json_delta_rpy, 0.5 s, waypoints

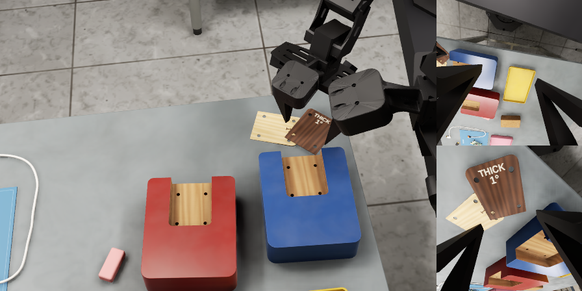R 370 -121 38, 20 22 -96, -81 59 -3, 66. L 269 96 235, 1 1 -100, -3 100 1, 66. Camera 450 473 810, 5 -59 -81, -100 -2 -5

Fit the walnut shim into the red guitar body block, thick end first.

{"right": {"position": {"x": 3.9, "y": -3.4, "z": -23.0}, "rotation": {"roll": -0.3, "pitch": 0.5, "yaw": 0.2}}, "left": {"position": {"x": 0.1, "y": 0.1, "z": -0.2}}}
